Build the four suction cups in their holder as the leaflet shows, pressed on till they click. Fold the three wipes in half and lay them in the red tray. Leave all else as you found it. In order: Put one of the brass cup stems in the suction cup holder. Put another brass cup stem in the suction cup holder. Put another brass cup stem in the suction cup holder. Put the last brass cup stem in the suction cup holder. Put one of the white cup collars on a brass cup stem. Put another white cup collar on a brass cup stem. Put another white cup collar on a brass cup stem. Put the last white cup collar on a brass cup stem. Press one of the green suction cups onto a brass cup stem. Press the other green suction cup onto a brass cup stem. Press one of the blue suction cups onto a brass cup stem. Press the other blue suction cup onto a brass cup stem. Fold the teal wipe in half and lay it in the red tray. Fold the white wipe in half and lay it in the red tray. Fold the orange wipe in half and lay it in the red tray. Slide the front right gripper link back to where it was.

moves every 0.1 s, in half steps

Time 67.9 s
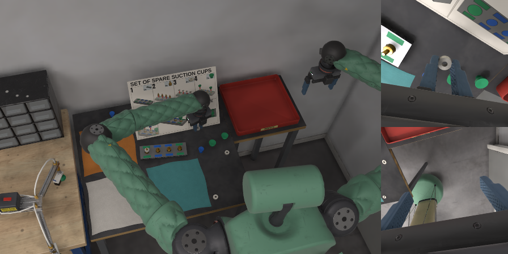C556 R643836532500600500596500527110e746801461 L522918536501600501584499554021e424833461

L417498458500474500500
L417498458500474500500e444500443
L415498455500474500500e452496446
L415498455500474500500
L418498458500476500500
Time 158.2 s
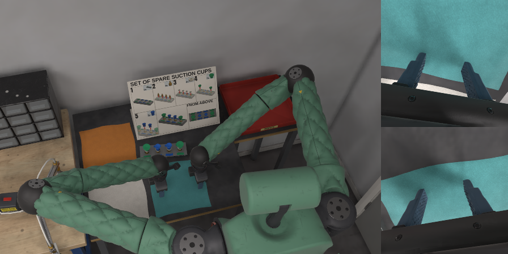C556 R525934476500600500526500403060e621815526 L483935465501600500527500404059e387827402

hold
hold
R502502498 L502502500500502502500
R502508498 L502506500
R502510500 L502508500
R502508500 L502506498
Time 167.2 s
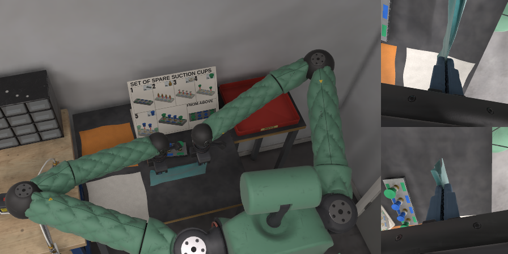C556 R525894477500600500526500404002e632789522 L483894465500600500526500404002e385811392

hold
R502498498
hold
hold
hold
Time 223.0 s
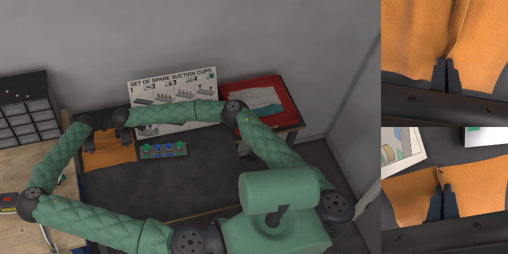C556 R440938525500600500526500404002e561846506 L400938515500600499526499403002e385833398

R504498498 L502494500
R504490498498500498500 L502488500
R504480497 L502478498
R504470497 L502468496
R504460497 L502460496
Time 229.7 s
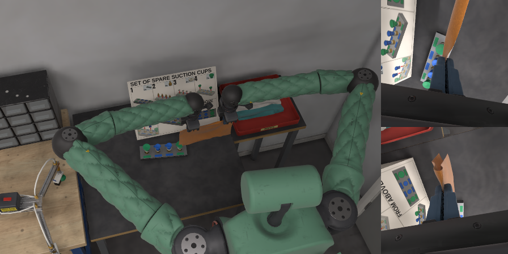C556 R556888527497599511527512404002e681808517 L516888517496599511526512404002e412810446

R594500524 L594500524506500501500
R594500524504502500500 L596500524
R592500525506502501500 L592500525504500500500
R594500526506500501500e580514455 L592500525506500501500e580504568
R592500523504500500500e576512453 L592500525506500501500e581502564
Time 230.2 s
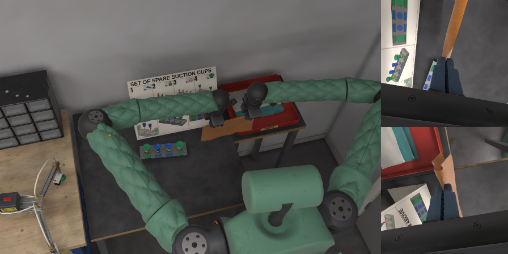C556 R581889535496599515526516405002e706811504 L541889524495599515526516405002e431810464

R592498523504500500500e573514450 L594498524506500501500e583506562
R590498523506500501500e569518450 L590500523506500501500e584510557
R592498525506500501500e567518446 L592500523506502501500e588510555
R590500525504500500500e561520447 L590500525506502501500e586512551
R585498527504500500500e555518448 L585500527506500501500e587512547
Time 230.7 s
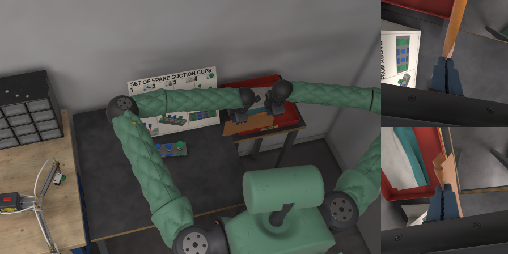C556 R607889542494598519526520405002e727815488 L566890531494598519525520405002e453810479

R581500528506500501500e550518450 L581500530506500501500e587512543
R572502537508500501500e535518462 L572502537506500501500e580512536
R561504546508500501500e525514473 L561502546508500501500
R544506556508500501500 L544506556510500501500
R530506564510500501500 L530508564510500501500
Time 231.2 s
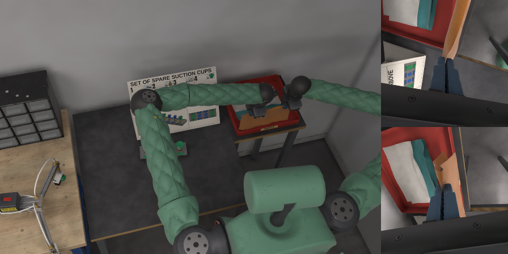C556 R625891554493597525526526407002e737819478 L585891543492597525525526407002e472811487

R515508574512500501500 L515510574512500501500
R504510583512500503500 L502510583512500501500
R493512588512500503500e465502540 L493512588512500503500e539520513
R489512593514500504500e458500545 L487514593514500504500e541518513
R485510591514500504500 L487512591514500504500
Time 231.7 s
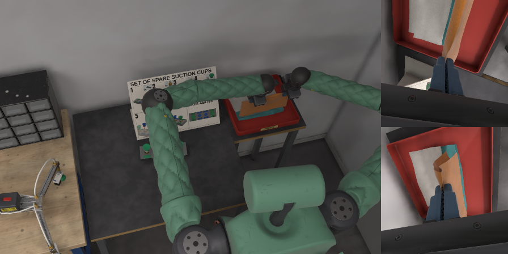C556 R626895577490594534525535410002e731819484 L586896566490594534525535410002e482814490

R486512585514500504500 L486512585514500502500
R486510581514500502500 L486510581514500502500
R487508573512500501500 L487510573512502503500e543524511
R488508563510500503500 L486508563510500503500
R489510555510500503500e459508537 L489508555510500501500
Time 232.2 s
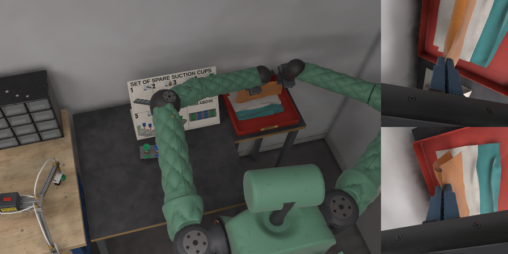C556 R624899598488590543524544414002e723822492 L583899587488590542523544413002e489818492

R491514539508500503500 L491516539508500501500
R493518525506502501500 L493522525508500503500
R497524512506502501500 L495524511
R496522503506500501500 L498520504504500500500
R498518500 L498518500504500500500
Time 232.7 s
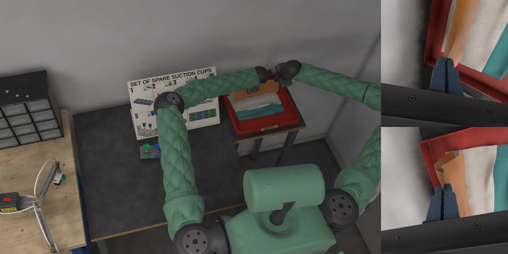C556 R622905605487587547523549416002e720824495 L582906594486587547523549416002e492822493

R498510498502500500500 L498514500
R496504498 L498506498502500500500
R496500498
hold
hold
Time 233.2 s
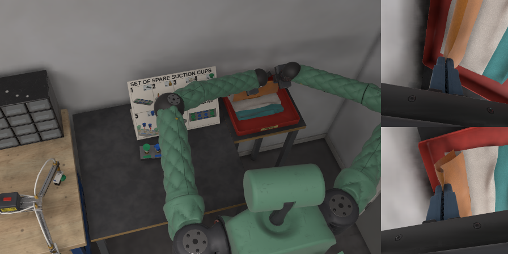C556 R622907605487587548523550416002e719825496 L582908595486587548523550416002e492824493

hold
hold
R497496496 L495496495
hold
hold
hold
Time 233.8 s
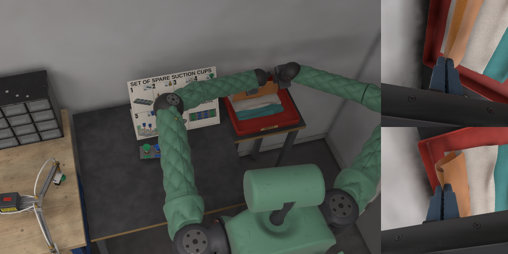C556 R622907605487587548523550416002e719825496 L582908594486587548523550416002e491824493

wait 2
R499498492502498502500 L501498494
R499502488 L501502488
R502506482 L502506480
R505508476 L503508476
R506512470 L505512472
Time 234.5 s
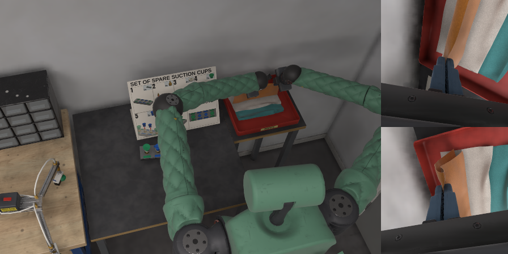C556 R622909603486586549523551417002e722826494 L582909592486587548523550416002e490824493

R506516466 L506514468e510514501
R508520467 L506518465
R506520468 L506518468
R506524470 L506524468500502500500
R506526470 L505524472
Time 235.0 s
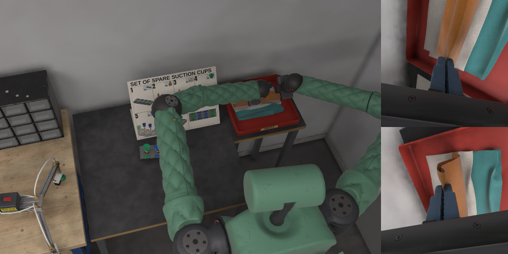C556 R625915594486586549523551417002e725828490 L584915583486586548522550416002e489826493

R506526470e500508502 L506526470
R505524472 L506524470
R505522472 L506524470
R506524470 L506524470e512522501
R508524469 L506524470e512522501
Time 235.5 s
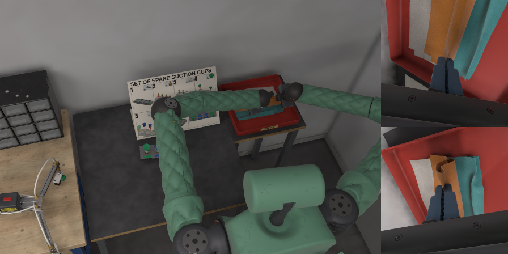C556 R626923587486586549523551417002e728830488 L586923576487586548522550416002e489829493

R508522469 L508520471e512524501
R506522468 L506520470e512522501
R506518470 L506518470e512520501
R505514472 L506518470e512522501
R505512474 L505516474e512522501
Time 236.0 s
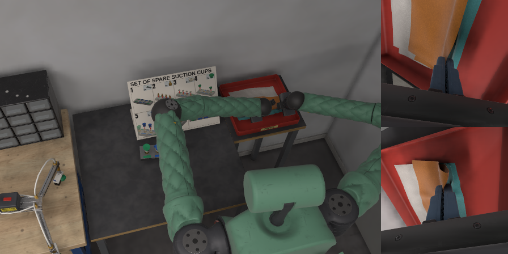C556 R629929580486586549523551417002e731833484 L588929569487586548522550416002e489832493

R502510480 L502510480
R502510482 L502508482
R502504486 L502504486
R501502488 L501502488
hold
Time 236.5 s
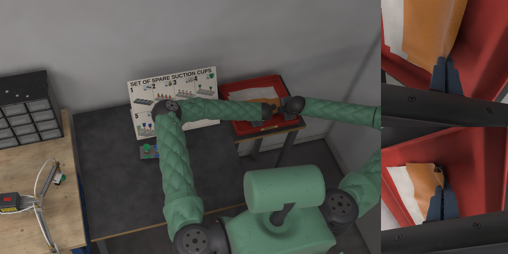C556 R630932576486586549523551417002e733834483 L589932565487586548522550416002e489833493

L498498496
hold
hold
R498494498500500500510 L498494498500500498510
R498494498500500500520 L498492498500500498520
R498492498
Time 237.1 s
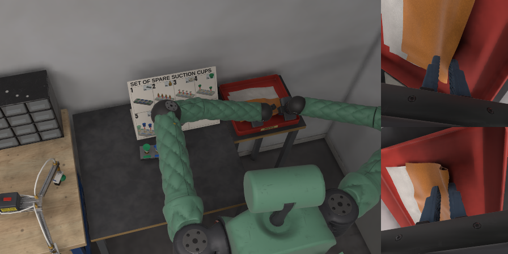C556 R630932576486586548523550417022e733834483 L589932565487587548522550416022e488833493

L500494498
hold
R498494496 L498494496
R501492494500502498500 L499492494
R501486490498504498500 L499486492
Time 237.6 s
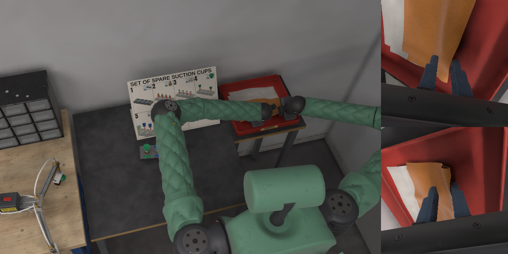C556 R630931576486586548523550417022e733834482 L589931565487587548522550416022e488833493

R502480486 L502480486500498500500
R502476482500500500503 L504476482500498500503
R504470480498498498500 L505470478498500500500
R505464478496498498505 L505464478496500498503e506488503
R503458478492500497500e500482502 L503458478492500497500
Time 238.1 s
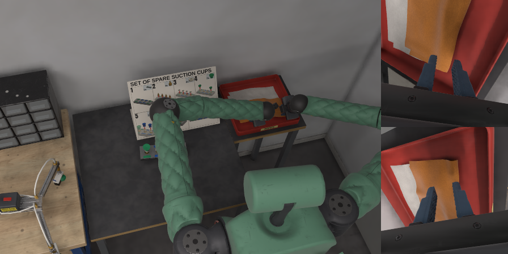C556 R631925572488588547523548416027e736832479 L591925561488587547523549416026e487829493

R503456478488500497500 L503456478488500497500
R502456480486500496500 L502456480486500496500
R502462482488500497500 L502462482488500497503
R502464484490500497500 L504466484490500497500
R502468484490500497503 L504468484492500499500
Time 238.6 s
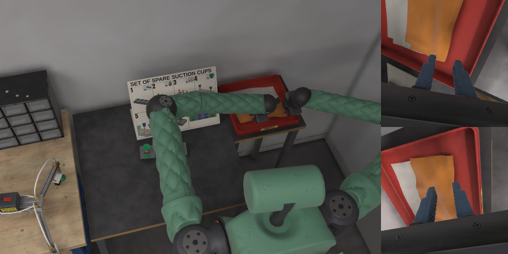C556 R632915568490592538524539411027e737827478 L592915557490592538525539411029e484824492

R502474486492500497500 L502474486492500499500
R499478490494500499500 L501478488
R499482492496500500500 L499484492496500498500
R499486494 L499488494
R499492494498500498500 L498492496498500500500
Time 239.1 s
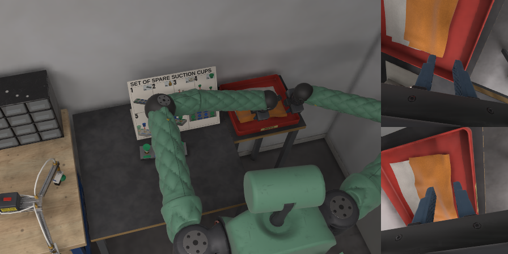C556 R632910565491594533524535409030e738826477 L592910554491594534525535410029e483823491

hold
hold
hold
R501492492498500500503 L497492490498496498503
R504488484498500500509 L494488481496492498506
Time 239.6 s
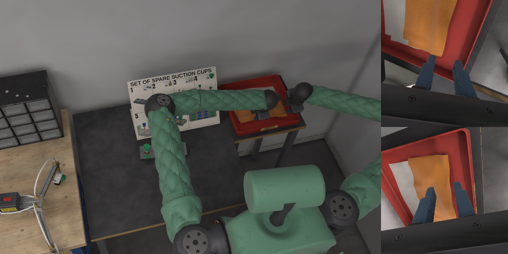C556 R633909565492594532525533409030e738826477 L592909553491594532527533410031e483823491

R507484475496500500500 L489482472494488497500
R510480467494500499515 L488476464493486495505e490498497
R513474459490500497500e507492491 L483470456489482493500
R514472453490500497510e510488487 L480466447487478492506
R514470451490500497500 L479458439485476492500
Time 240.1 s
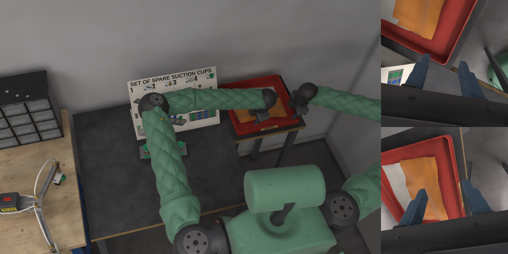C556 R636904555493596526525526407059e741824472 L588903542492597522543523413046e477819490

R516472448488500497510 L476458431481472490507
R516468450488500497500 L476452429481470490500
R516470450488500497510 L472454428483468490505
R518470450488500497500 L466456429485468492500
R516470450488500497510 L458460434487468492505
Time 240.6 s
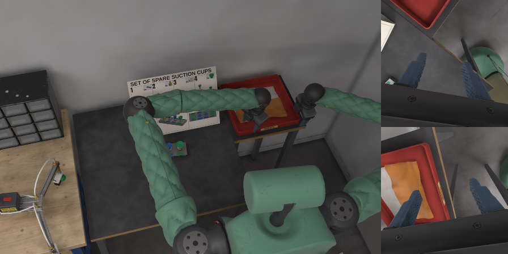C556 R641897542496599516526516405088e747824464 L581891524497600506567507426063e464819485

R516470450488500499500 L447462441491466495500e443496475
R516468450488500499508 L436468444492466497500e439488470
R516468450488500497500 L426472447496464498500e432488464
R514472455490500497507 L421476450498464500505e428490459
R513476459490500497500 L415478453500464500500
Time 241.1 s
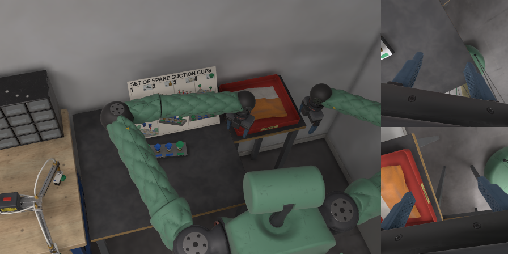C556 R645890530498600506526506404104e751824457 L563884510499600502588502452068e445815475

R513478463490500497504 L411478455502464500503
R508482471 L413480457502464502500
R507484475494500499503 L413480455500464502503e432488445
R506486481 L415480455500464500500e435488442
R506488487496500498500 L411478455502464500503
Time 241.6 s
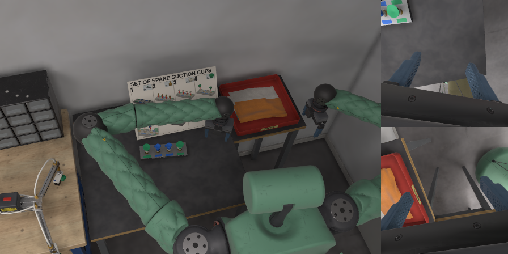C556 R648886523499600501526501404110e753825453 L540879499498600503599503484077e424811459

R501494490 L411480455502464502500
L413480455500464502503
L413480455500464500500e439492424
L413480453500464500503
L413480453500464500500
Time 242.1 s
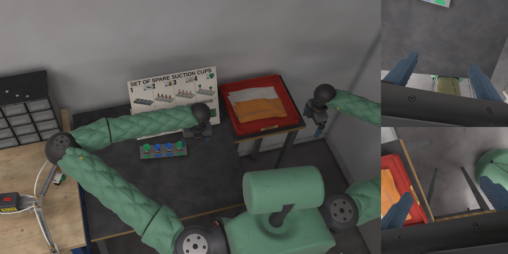C556 R648886523500600500526500404110e753825453 L519875489496600503599503514083e405809437

L415480455500464500503
L413480455500464500500
L411480455500464500500e453502406
L413480453500464500500
L413478453500462500505
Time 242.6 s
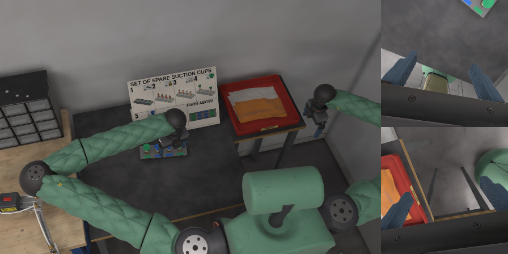C556 R648886523500600500526500404110e753825453 L496870477496600502589502546086e391810410

L415480453500464500500
L411480455500464500503
L413482455500464500500e472514396
L413480453500464500503e479510395
L415480455500464500500
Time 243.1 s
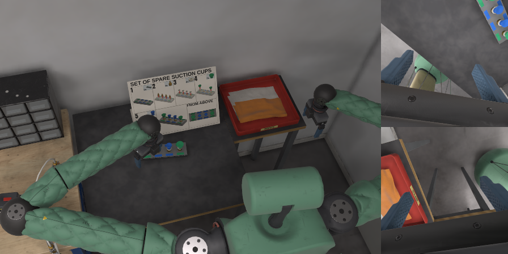C556 R648886523500600500526500404110e753825452 L471865464496600501566502575097e382814379

L415480455500464500503
L413480455500464500500
L413480453500464498503
L413480453500464498500
L415480455500464498500
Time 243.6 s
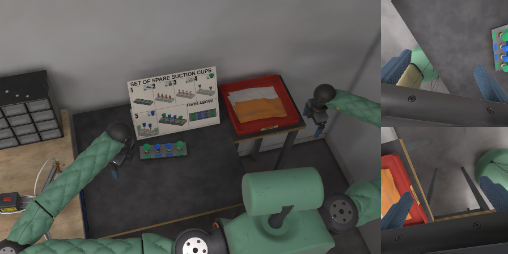C556 R648886523500600500526500404110e753825453 L448860453498600501538500592103e380822350

L420482458500466500500
L428484461500468500504
L436484466500472498500
L441486469500476498500
L449488474500478500500
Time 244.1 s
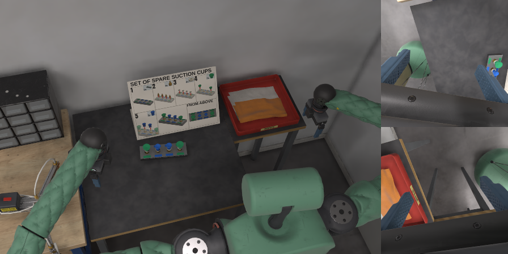C556 R648886523500600500526500404110e753825453 L430857443500600500512500599107e383828330

L457488477500480500500
L464488480500486500500
L472490482500488500500
L479494487500490500500
L485494490500492500500
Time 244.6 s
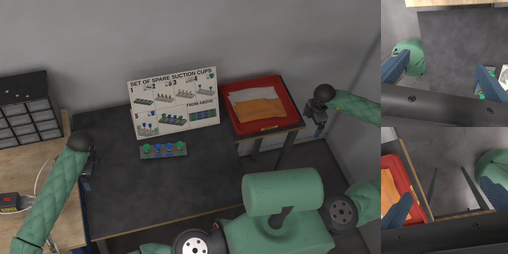C556 R648886523500600500526500404110e753825453 L421855439500600500500500600107e385830322

L493496493
L498496496
hold
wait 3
R502498498 L504498498
R504498498
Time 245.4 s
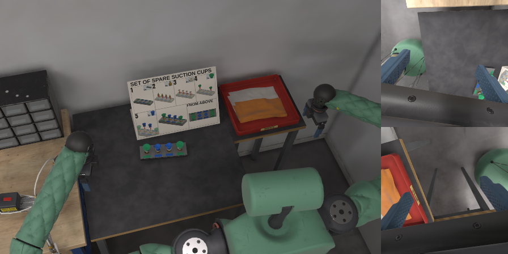C556 R648886523500600500526500404110e753825453 L421855439500600500499500600107e385830321

hold
hold
hold
R500498498 L494494497500500504500
L484490496499498510500
L476486495498496514500
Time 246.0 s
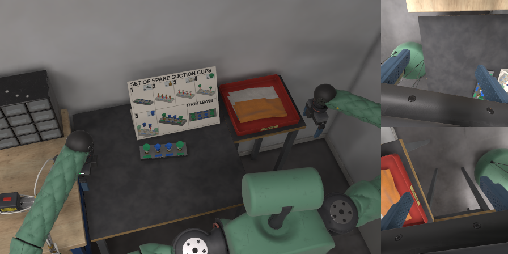C556 R648886523500600500526500404110e753825453 L419854439496600500498500600107e385830322

L468482494500496518500
L459476493499496524500
L455474492499494528500
L457474493499494528500
L463478493499496524500
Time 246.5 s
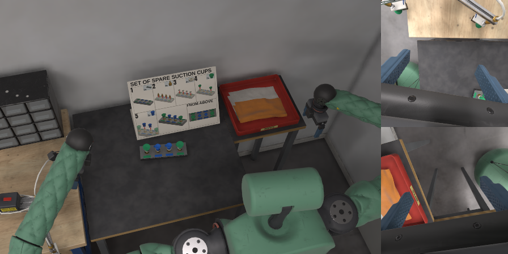C556 R648886523500600500526500404110e753825453 L408848437474597498493500600107e385830323

L468480494498496520500
L474482495498496516500
L480486496499498512500
L488492497501498508500
L495494495
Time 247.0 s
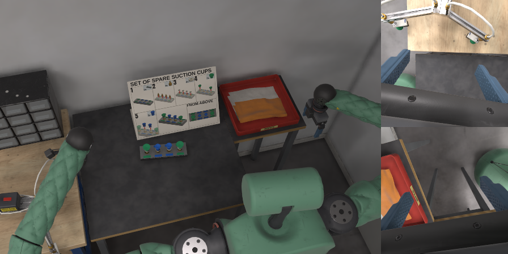C556 R648886523500600500526500404110e753825453 L402845437463593496491500600107e385829323

L498496496500500502500
hold
hold
L501498492500504502500
Re497498508 L500500486500508502500e503512492
L499500478502512502500
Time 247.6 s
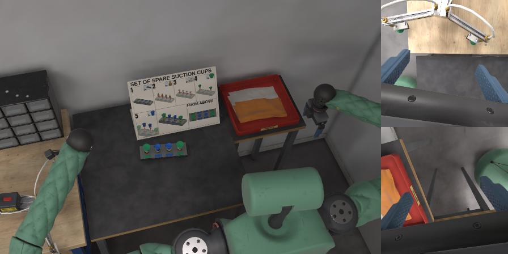C556 R648886523500600500526500404110e753825453 L402846436462593497494501600107e385830322

L495500471502516502493
L494502463502522502500
L495504457502526502487e521528444
L494504451503528504500e528536439
L492504451503530504494
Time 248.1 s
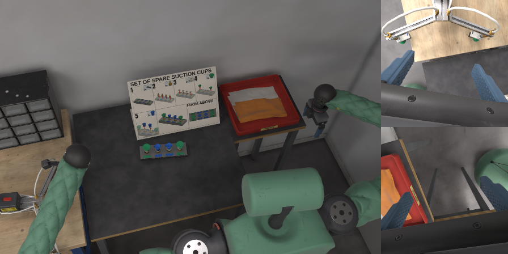C556 R648886523500600500526500404110e753824453 L400847426460591507515499599094e391838307

L492508447502532504500
L492506447503532504495
L494504447503532504500
L494504447502532504494
L494506447502532504500
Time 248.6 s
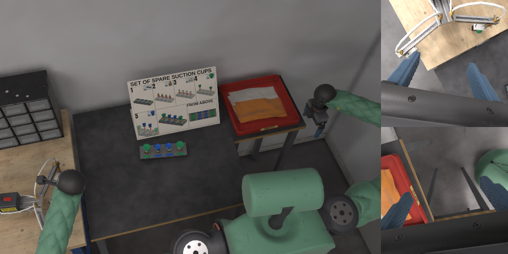C556 R648886523500600500526500404110e753824453 L398849414460590520540498591077e404848285

L494506449503532504494
L494506449503532504500
L494506447503532504494
L494504447503532504500
L494504447502532504494e560544453
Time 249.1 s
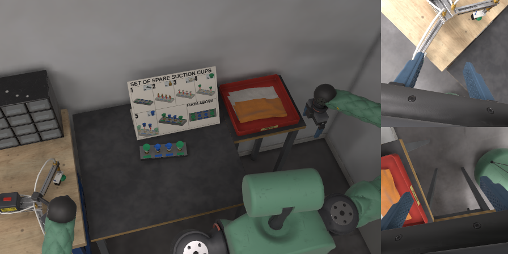C556 R648886523500600500526500404110e753824453 L396851399465587535568498573065e421859267

L495506445502532504500e564546455
L494510449503530504496e563544459
L494514451502528504500e559538465
L493522457502524502497
L492532465502520502500
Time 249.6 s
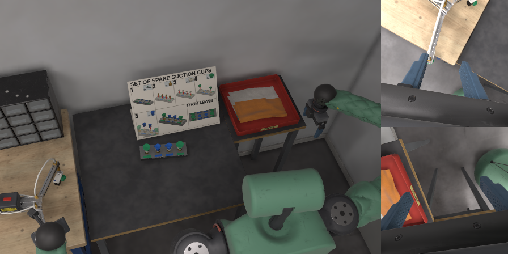C556 R648886523500600500526500404110e753824453 L394855386473585545585499552052e438870256

L491544471502514502500e549530478
L491554479500508502500e542528483
L488564484500504500500e538524486
L489562491e532520488
L489560493e527518491
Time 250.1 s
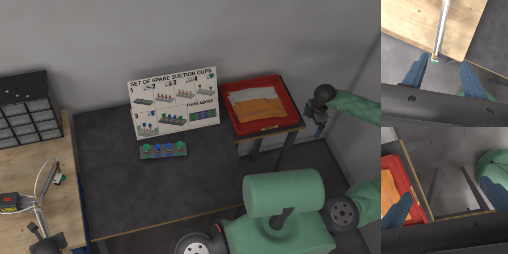C556 R648886523500600500526500404110e753824454 L391870381476585547589500546052e450877251

L491550493e523514493
L493544493e519512494
L495536495e515510494
L495530495e510508497
L497522496e508506499
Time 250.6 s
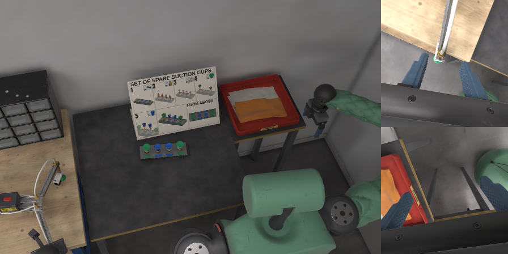C556 R648886523500600500526500404110e753824453 L389881380476585547589500546052e455881250

L498514496
L498506496
hold
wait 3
L500500498
L498500498
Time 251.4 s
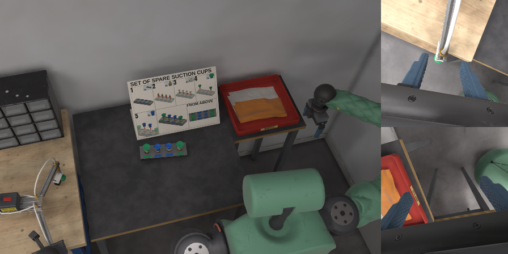C556 R648886523500600500526500404110e753824454 L389884380476585547589500546052e456881250

hold
hold
hold
L500502500
L498508504500500500497
L495514507
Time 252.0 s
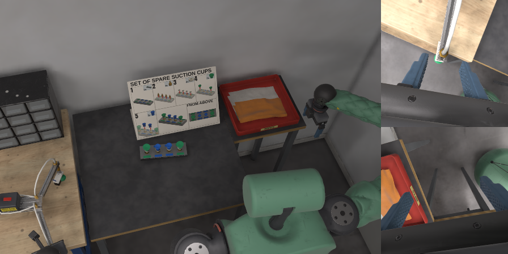C556 R648886523500600500526500404110e753824453 L389885381476585547589500546049e456881250

L493518509e491508507
L493522509e493506505
L493522509500500500497e491480495
L493522511e484452486
L493522511e482444484
